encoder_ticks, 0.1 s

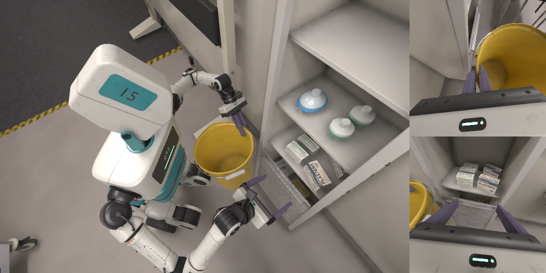R joints 49 23 -32 112 -125 78 6, 548 -6 754, 51 65 -56, 77 -63 -3, 116. L joints -11 64 27 138 -93 78 11, 385 262 686, 46 -46 -76, -51 -84 20, 9. Torso joints 49. Camera 479 -263 1549, -27 46 -85, 95 27 -16
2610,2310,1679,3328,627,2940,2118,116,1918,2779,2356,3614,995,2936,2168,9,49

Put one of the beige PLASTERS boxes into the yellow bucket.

2657,2260,1634,3271,563,2974,2175,116,1973,2864,2235,3619,1003,2821,2259,0,47
